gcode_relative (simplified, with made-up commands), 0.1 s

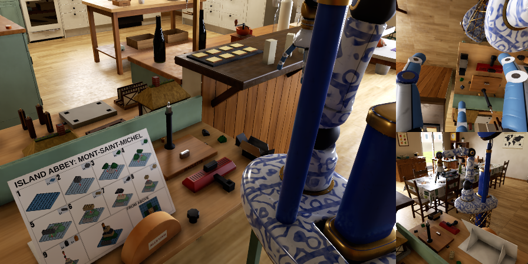R 330 -123 1196, 0 0 -100, 0 100 0, 142, tips 0 -82 147, 71 41 147, -71 41 147. Base. Camera -546 583 1573, 81 -30 -51, -34 -94 2

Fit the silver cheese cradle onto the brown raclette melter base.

G91 G1 X5.1 Y4.2 Z-13.6 A0.0 B0.0 C0.7 S135.3
M100 (thumb) 0.0 6.0 0.0
M100 (index) -5.0 -3.0 0.0
M100 (middle) 5.0 -3.0 0.0
